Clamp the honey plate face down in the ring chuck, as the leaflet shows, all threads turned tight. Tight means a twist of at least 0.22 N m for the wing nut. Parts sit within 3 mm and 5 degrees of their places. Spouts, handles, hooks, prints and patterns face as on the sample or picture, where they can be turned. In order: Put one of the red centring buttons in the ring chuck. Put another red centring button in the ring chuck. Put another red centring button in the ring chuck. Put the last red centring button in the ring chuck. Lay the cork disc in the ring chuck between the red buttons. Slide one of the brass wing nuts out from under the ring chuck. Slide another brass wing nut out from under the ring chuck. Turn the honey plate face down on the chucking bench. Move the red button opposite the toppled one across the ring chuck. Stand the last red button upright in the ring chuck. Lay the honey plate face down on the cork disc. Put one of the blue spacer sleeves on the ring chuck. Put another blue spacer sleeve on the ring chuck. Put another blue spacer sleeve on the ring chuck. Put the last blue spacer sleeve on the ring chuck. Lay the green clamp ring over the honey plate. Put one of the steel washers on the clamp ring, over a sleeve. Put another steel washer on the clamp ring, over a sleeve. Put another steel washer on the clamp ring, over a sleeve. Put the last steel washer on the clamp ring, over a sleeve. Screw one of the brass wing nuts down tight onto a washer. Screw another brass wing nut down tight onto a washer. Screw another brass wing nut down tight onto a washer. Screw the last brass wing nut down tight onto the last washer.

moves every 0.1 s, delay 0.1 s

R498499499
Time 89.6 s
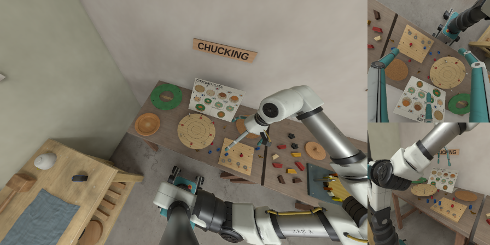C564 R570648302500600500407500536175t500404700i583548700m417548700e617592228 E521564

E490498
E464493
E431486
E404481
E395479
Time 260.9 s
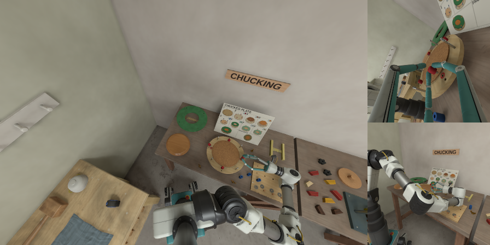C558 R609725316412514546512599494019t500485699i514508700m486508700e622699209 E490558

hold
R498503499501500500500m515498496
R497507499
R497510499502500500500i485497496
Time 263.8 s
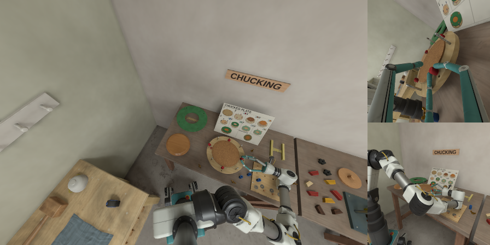C558 R609731316412513546512599495029t500476699i515512697m486511697e622701210 E490558

Ri498500500m499503501
Ri500500501m498503502
Ri501500501m498502501
Ri502499501m497502501
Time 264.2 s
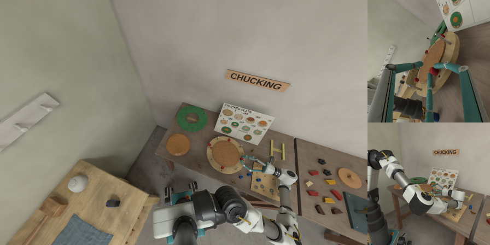C558 R609731316412513546512599495031t500476699i516513698m484513698e622701210 E490558

Ri503499501m496502501
Ri504499501m495502501
Rm495502502
Rt500497500i505502500m493503501
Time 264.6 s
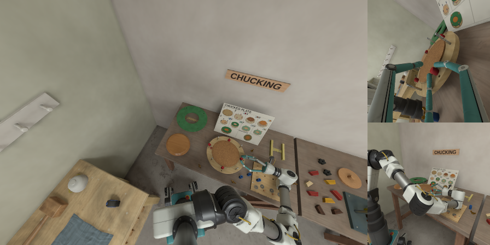C558 R609731316412513546512599495034t500476699i519512699m481513699e622701210 E490558

R499497500i504502500m493503501
R499496500
R499495500m497502500
Rm501499500
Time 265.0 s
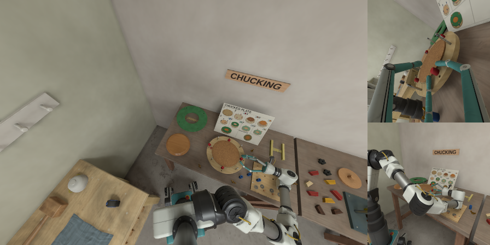C558 R609731316412513546512599495044t500473699i524514699m474515700e622701210 E490558

Rm502498499
hold
Rm502499500
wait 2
R499497500
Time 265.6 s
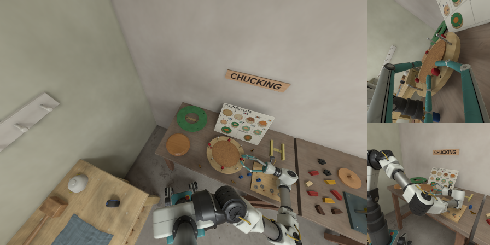C558 R609730316412513546512599495042t500473699i524514699m476514700e622701210 E490558

R498488500
R497479501499501499500t500503500i498499500m503498500
R489472506494504495500t500505500i496498500m505497500
R480470513487509491500t500505500e502477479
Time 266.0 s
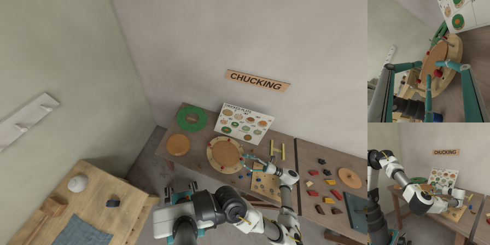C558 R609727316412514546513599495039t500474699i523513699m478513700e622700209 E490558

R468474521479514486500t500505500i496498500m505497500
R460479527474517482500t500505500i496497500m505497500
R456483531471519480500t500505500m505497500
R454485533469520479500t500505500i496497500m505497500e528426508
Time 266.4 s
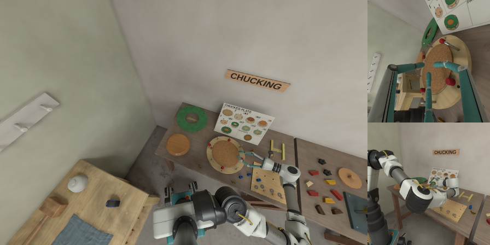C558 R600721323423538552525592470026t500481699i518510699m484509700e623690202 E490558

R453487535469521478500t500505500i496498500m505497500e535417528
R452487536469521478500t500505500i496498500m505497500e538416553
R451488536470521479500t500505500i496498500m505497500e536424578
R451489537471520480500t500505500i496498500m505497500e531444601
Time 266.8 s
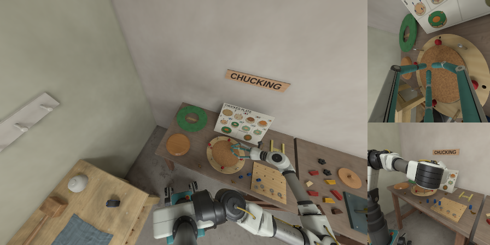C558 R588719334448571547535568436013t500487699i513508699m490506700e633664208 E490558

R451491537471520480500t500505500i496498500m505497500e524470620
R453492538471521480500t500505500i496498500m505497500
R455494539471522480500t500505500i496498500m504498500
R456497539471522479500t500505500i496498500
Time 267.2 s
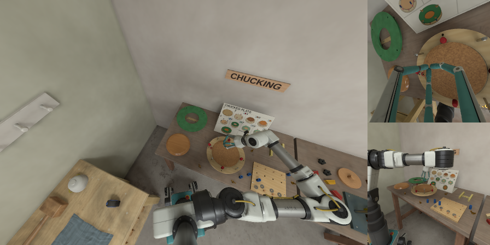C558 R575719343474592528531536412002t500493700i508505699m495503700e642651242 E490558

R459509535474519481500i496497500
R465524527479515484500i496497500
R476533517486510489500t500502499i499499499
R487536507t500507497i494496497m508494496
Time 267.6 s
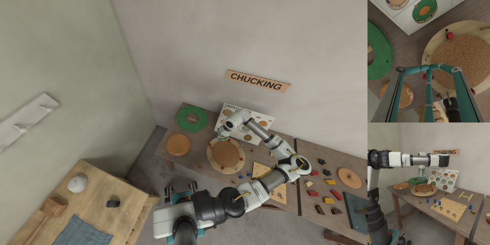C558 R566723352496600504516505401000t500495700i506504700m495504701e634656285 E490558

R495531501
R498527499500501499500
R499518498t500506498
R499510499
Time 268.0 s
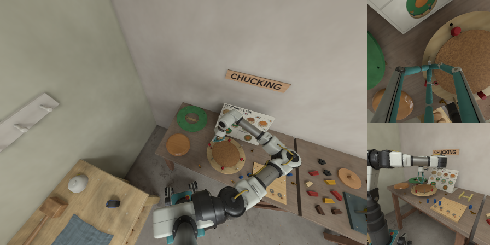C558 R564733353500600500513500401000t500496700i506504699m496504700e630660293 E490558

hold
Rm507495497
Rt500505498
hold
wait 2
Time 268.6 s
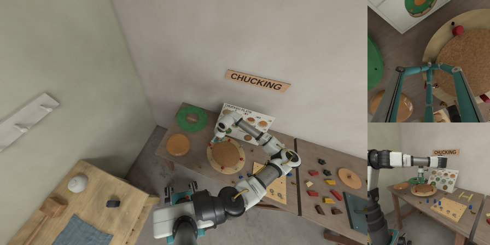C558 R564735353500600501513501401000t500495700i506504699m496504700e630660293 E490558

hold
R499498498m506496497
Rt500505498
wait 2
R500499497
R501500496t500504498
R502500494
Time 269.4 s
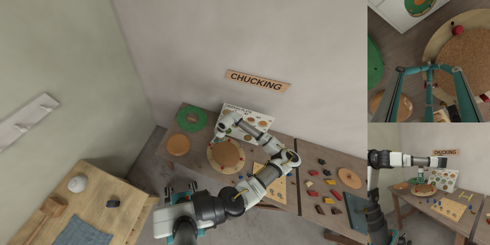C558 R564735353500600501513501401000t500496699i506504699m496504700e630660293 E490558

R502500494
hold
hold
hold
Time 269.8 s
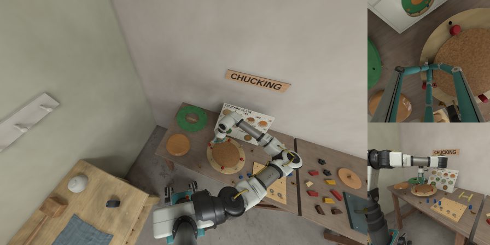C558 R565735352500600501513501401000t500495699i506503699m496503700e631660292 E490558

hold
R500499498
R500498498
R499493499
R498486500t500504498i495498498m506497497
R497474501t500498499i500500499m500500498
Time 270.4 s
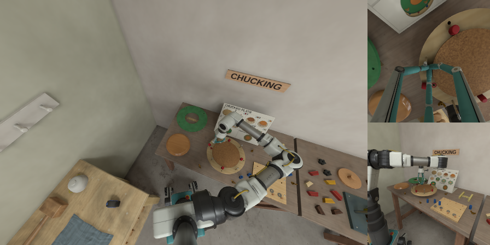C558 R565735351500600501513501401000t500495699i506503699m496503700e631660291 E490558

R495466501498498499500t500487500i508505500m490506500
R484470502489492496500t500480500i514508500m483510500
R472480504480484493500t500483501i513508501m484509501
R460493506472478491500e443507575
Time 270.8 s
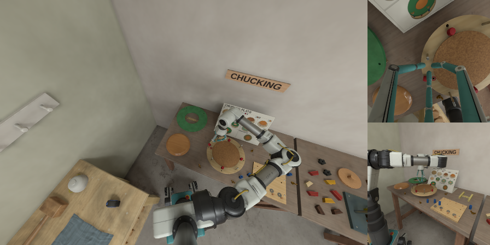C558 R563726352502600496517495401026t500479699i515509699m484510700e629659295 E490558

R455499507469475490500t500499500e434500576
R458501504471476490500e433491567
R465500503476480491500m500499500e439485553
R477500501484487494500e458487533
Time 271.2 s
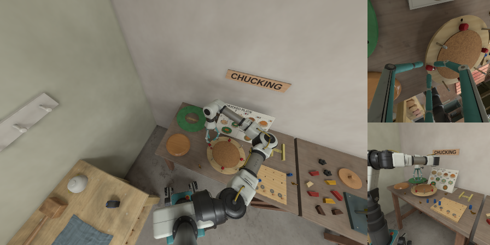C558 R551725351517593466538462416036t500475699i520512700m478513700e611659317 E490558

hold
Rt500501501m501499500
R499499499500499500500
Rt500501500
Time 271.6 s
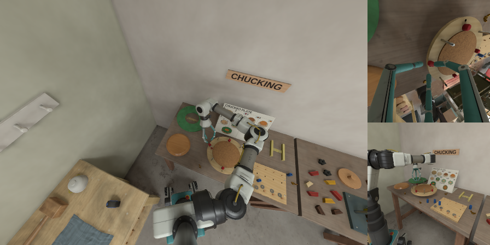C558 R548725351523588458543452424035t500476700i520512700m479512700e600656326 E490558

hold
hold
hold
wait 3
R502505495501501500500e505497497
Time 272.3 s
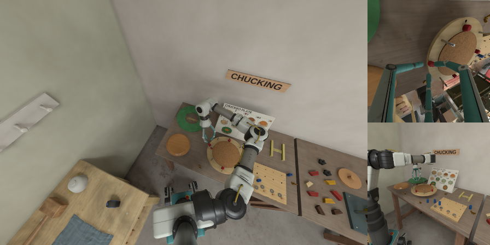C558 R548725352523588459544453424034t500477699i520512700m479512700e600656326 E490558

R504511492502502500500e509495494
R505515490e512494492
R505515490502501501500e510495493
R504515490e507497495
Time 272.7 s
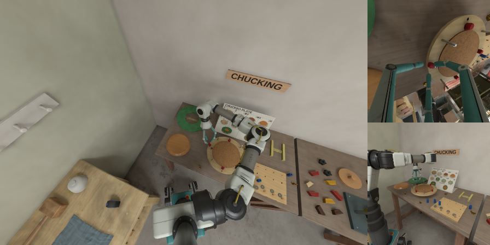C558 R549728350523589460543454422034t500477699i520512700m479512700e602654324 E490558

R503515491e507499495
R503515492e504501497
R503514492
R502510494
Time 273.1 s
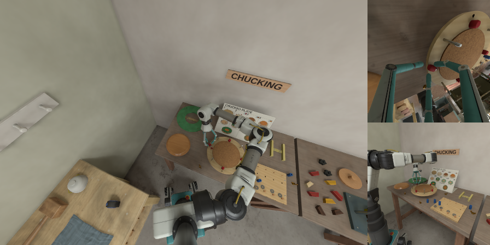C558 R550734347522589460543455422034t500477699i520512700m479512700e604653323 E490558

hold
hold
Rt500502500i498499500m503498500
Rt500504500i496497500m505497500
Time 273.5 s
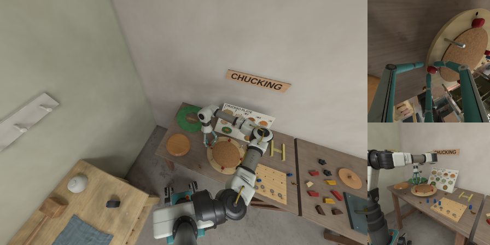C558 R551736346522589460543455422034t500477699i520512700m479512700e605654322 E490558

Rt500504500
Rt500504500i496498500m505497500
Rt500504500i496498500
Rt500501500i498499499m502499499
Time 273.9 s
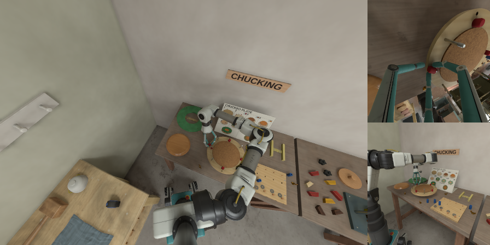C558 R551736346522589460543455422024t500482699i516509700m485509700e605654322 E490558

Rt500506498i489494496m511494496
Rt500514494i479488491m522488490
Rt500522491i469484486m531483485
Ri469486485m531485485
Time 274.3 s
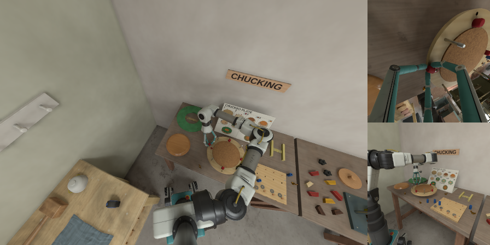C558 R551736346522589460543455422014t500489696i514505698m487504698e605654322 E490558

Rt500514495i471487487m529487487
Rt500490505i509506504m492507504
hold
hold
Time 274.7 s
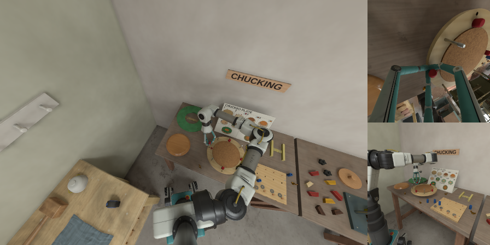C558 R551736346522589460543455422002t500491696i506503697m494503697e605654322 E490558

hold
Rt500499501
hold
hold
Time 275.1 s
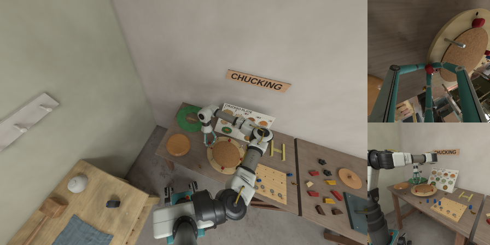C558 R551736346522589460543455422017t500485699i513507699m488508699e605654322 E490558

hold
hold
R499493499
R500488499
R501484498
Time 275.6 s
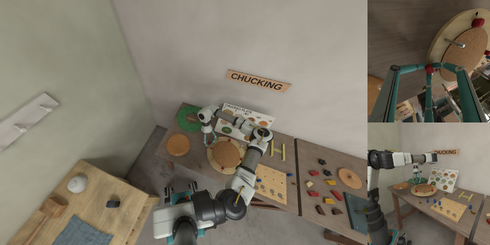C558 R551735346522589460543455422017t500485700i513507699m488508699e605654322 E490558

R503484496
R507487492
R512492488
R515495485
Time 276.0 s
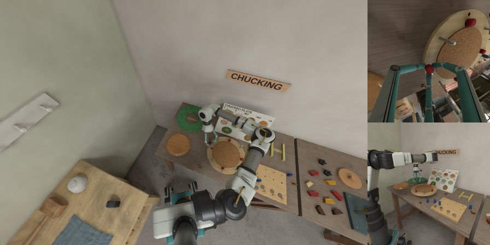C558 R552731345522589461543455422017t500485700i513507699m488508699e606653321 E490558

R517497484
R517498483
R517498484
R515498485501495501500
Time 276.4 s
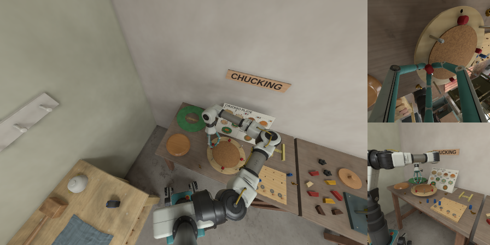C558 R558730341522589461543455422017t500485700i513507699m488508699e611652317 E490558

R512498487502490503500
R507499490503484506500
R503499493504481507500
R501499496505479508500
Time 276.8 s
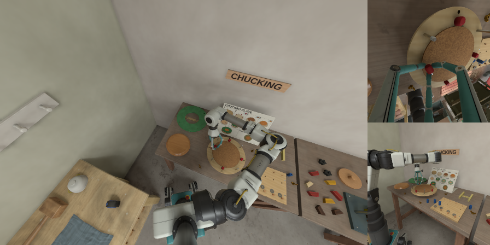C558 R561731337523591465553458426017t500485700i513507699m488508699e616652312 E490558

R500499497505478509500
R500500497505478509500
R499500497505478509500
R500500497505478508500
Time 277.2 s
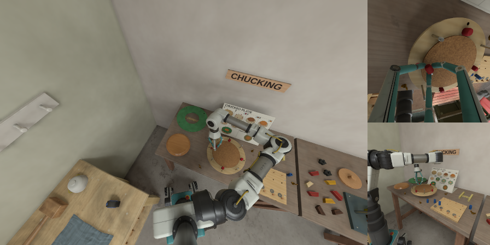C558 R562731337521595475573468439017t500485700i513507699m487508699e620652308 E490558

R499500497505478508500
R500500497505478508500
R500500497505478509500
R501500497505478509500
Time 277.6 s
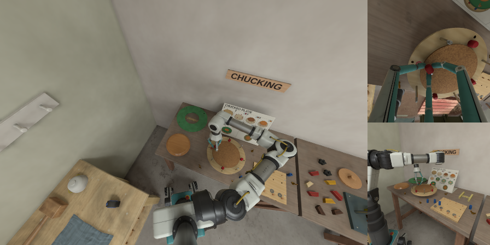C558 R561732338517597485588478457017t500485700i513507699m487508699e624652303 E490558

R501499497505478509500
R501499497505478509500
R501500497505478508500
R501500498505479508500
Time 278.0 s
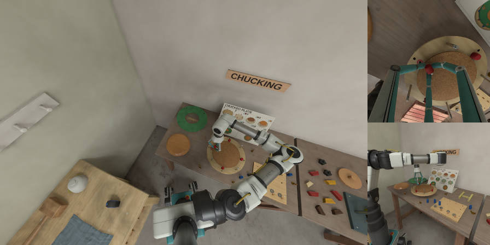C558 R561732338510599493597489479017t500485700i513507699m487508699e628653296 E490558

R500500498504479508500
R500502498503483507500
R500503498502488505500
hold
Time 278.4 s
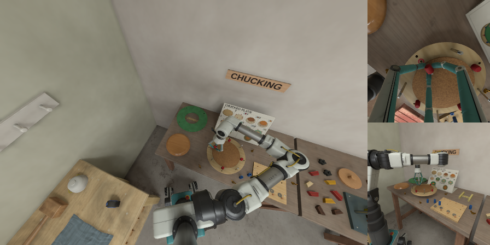C558 R561733338502600499600498500018t500485700i513507699m487508699e632654289 E490558

R499501499501497501500
hold
hold
hold
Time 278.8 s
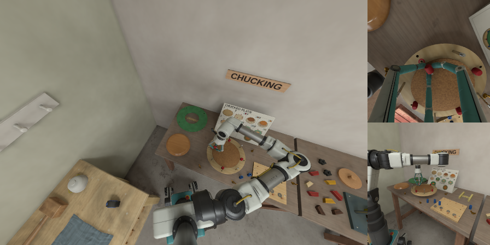C558 R561734338501600500600499504018t500485700i513507699m487508699e633654287 E490558

Rt500498499i501501500m498501500
hold
Rt500498500i502501500m497501500
Rt500498500i502501500m498501500
Rt500497500i503502500m497501500
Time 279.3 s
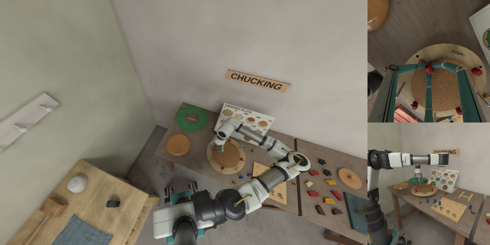C558 R561734338501600500600499504021t500483699i514508699m485509699e633654287 E490558

Rm498501500
Rt500497500i503502500m497502500
Rt500497500i503502500m497502500
hold
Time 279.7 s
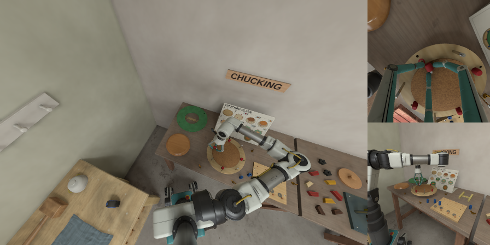C558 R561734338501600500600499504028t500479699i517510699m483510699e633654287 E490558

Ri502501500
hold
hold
R499491498
R499484499500501500500t500501500i499499500m501499500
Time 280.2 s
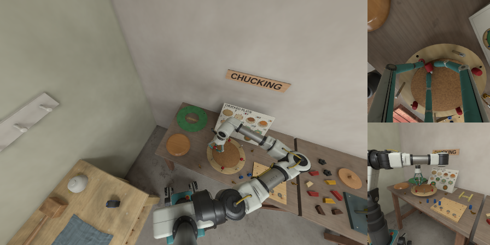C558 R561734338501600500600499504034t500477699i520512699m480512699e633654287 E490558

R497480500500506498500t500504499i494496498m506496498e498493504
R495482501499512495500t500501500i499499500m501499500
R493488504498520491500t500505499i493496498m507496498
R491493506497526489500t500498501i502502501m497502501
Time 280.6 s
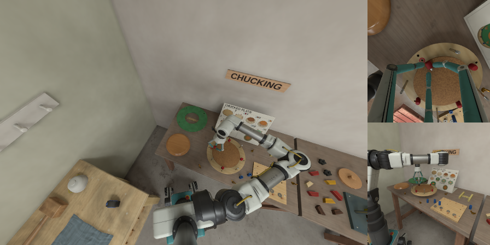C558 R560728338503600500600497497027t500479699i517510699m483509699e632653289 E490558

R490497506496530487500
R489498507496531487500t500497501
R489499506496530487500
R491500506497528488500
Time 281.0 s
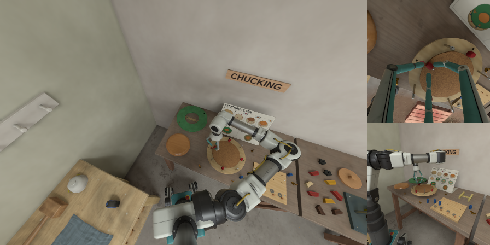C558 R559727340515599492593483466031t500478699i518511699m481511699e626651300 E490558

R494503503498520491500
R498507500499513494500e492500510
R501510498e497501503
R502512497
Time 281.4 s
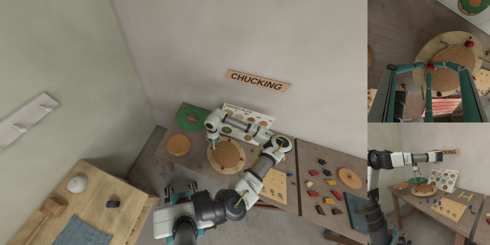C558 R558729340522596486581474448031t500478699i518511699m481511699e620651308 E490558

R502512497
R502512497
hold
hold
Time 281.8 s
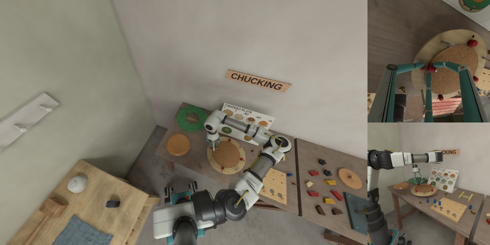C558 R559733340522596485580473447031t500478699i518511699m481511699e619651308 E490558

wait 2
Rt500503500i498499500m502499500
R499500499t500504499i496497499m504498499
Rt500513496i484490495m516491495
Rt500502500i498499500m502499500
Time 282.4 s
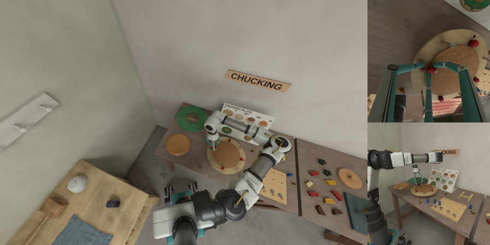C558 R559733340522596485580473447027t500481699i517510699m483510699e620652308 E490558

Rt500507498i490494497m511494497
Rt500511496i481491492m520490492
Rt500512495i481490492m519490492
Rt500514494i473488488m527487488
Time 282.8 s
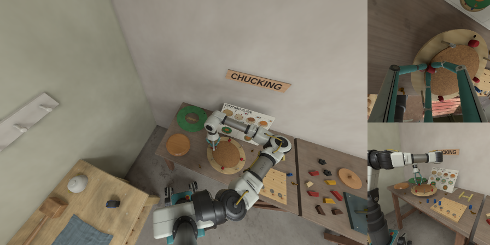C558 R559734340522596485580473447014t500490696i514505698m486505698e620652308 E490558

Rt500515494i471487487m528487487
Rt500516493i469486485m531486485
Rt500515494
hold
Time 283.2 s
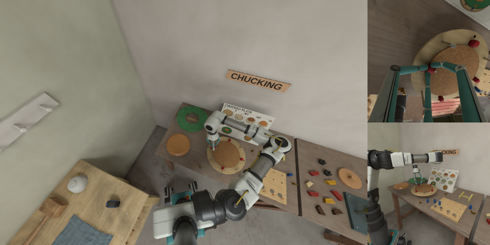C558 R559734340522596485580473447011t500492695i513504698m486505698e620652308 E490558

Rt500515494i468486485m532486485
Rt500516494i468486484m533486484
hold
R500497499t500513495i471488486m530488486
R500491499t500509497i475490489m526491489
R500483498501500502500t500507498i478492491m523493491
R500479497505499508500t500505499i480493492m521494492
